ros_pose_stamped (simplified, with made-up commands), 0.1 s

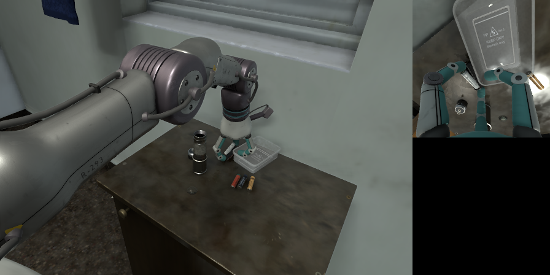R 603 -116 624, 18 -4 -98, -96 -24 -16, 42, tips 0 -35 123, 11 6 113, -31 18 122. Camera 58 -216 1060, 77 26 -58, 33 -94 2
pose: {position: {x: 0.6026, y: -0.1161, z: 0.6243}, orientation: {x: -0.783, y: 0.615, z: -0.082, w: 0.040}}
gripper: {position: 0.0420}
thumb: {thumb_x: 0.0000, thumb_y: -0.0347, thumb_z: 0.1227}
index: {index_x: 0.0110, index_y: 0.0064, index_z: 0.1130}
middle: {middle_x: -0.0309, middle_y: 0.0178, middle_z: 0.1224}

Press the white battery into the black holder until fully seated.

pose: {position: {x: 0.6022, y: -0.1162, z: 0.6222}, orientation: {x: -0.783, y: 0.615, z: -0.080, w: 0.039}}
gripper: {position: 0.0470}
thumb: {thumb_x: 0.0000, thumb_y: -0.0425, thumb_z: 0.1231}
index: {index_x: 0.0101, index_y: 0.0059, index_z: 0.1115}
middle: {middle_x: -0.0319, middle_y: 0.0184, middle_z: 0.1225}
